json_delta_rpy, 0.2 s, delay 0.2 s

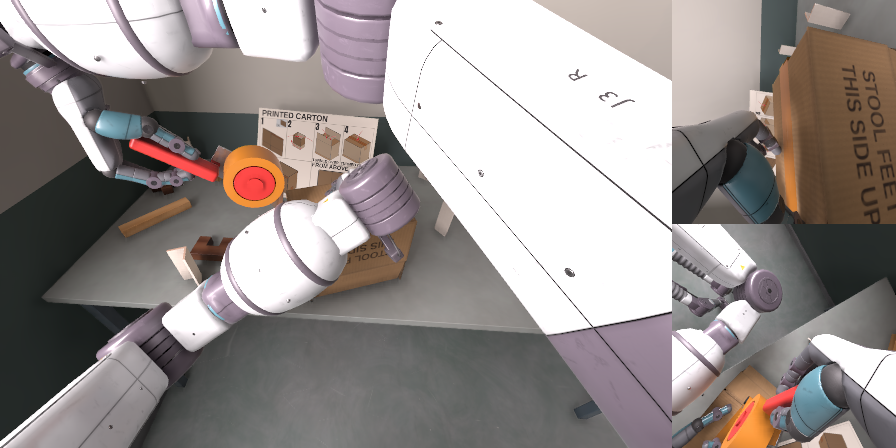R 649 196 1177, 19 -85 -49, -17 47 -87, 15, tips 23 38 153, 29 75 154, 6 73 152. L 677 -39 1038, 43 63 -65, -83 56 -1, 67, tips 21 1 154, 22 -119 154, 9 -54 93. Base. Head -7 43. Camera 209 -10 1415, 73 -9 -68, -12 -99 0

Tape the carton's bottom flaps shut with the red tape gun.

{"right": {"position": {"x": -0.3, "y": 0.4, "z": -11.6}, "grip": 0.00}, "left": {"grip": 0.51, "thumb": {"thumb_x": -1.1, "thumb_y": 0.1, "thumb_z": -0.3}}, "base": {"forward": -0.2, "left": 0.3, "turn_left": 0.1}}
